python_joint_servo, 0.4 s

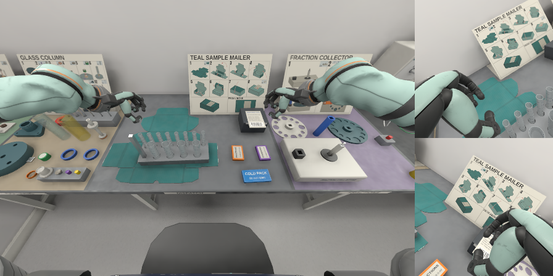R joints 60 81 -41 122 96 -67 77, 477 -198 1084, -2 36 -93, 99 14 3, 14, tips 14 21 90, 14 58 92, 5 36 62. L joints 79 92 -68 128 89 -54 85, 461 212 1082, 1 -38 -93, -100 4 -3, 14, tips 14 -21 90, 14 -58 92, 6 -37 62. Torso joints 270. Base. Head 0 46. Camera 122 2 1391, 62 0 -78, 0 -100 0
right.servo_j([1.042, 1.409, -0.724, 2.128, 1.671, -1.175, 1.343])
right.gripper.move(0.014)
right.move_thumb(0.014, 0.021, 0.090)
right.move_index(0.014, 0.058, 0.092)
right.move_middle(0.005, 0.036, 0.062)
left.servo_j([1.381, 1.599, -1.181, 2.237, 1.556, -0.942, 1.491])
left.gripper.move(0.014)
left.move_thumb(0.014, -0.021, 0.090)
left.move_index(0.014, -0.058, 0.092)
left.move_middle(0.006, -0.037, 0.062)
torso.move(0.270)
base.move(0.000, 0.000, 0.000)
head.move(0.001, 0.802)

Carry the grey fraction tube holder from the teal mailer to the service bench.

right.servo_j([1.040, 1.411, -0.723, 2.128, 1.672, -1.172, 1.339])
right.move_index(0.014, 0.058, 0.091)
left.servo_j([1.383, 1.596, -1.181, 2.238, 1.555, -0.946, 1.495])
left.move_thumb(0.014, -0.020, 0.091)
base.move(-0.006, 0.077, 0.000)
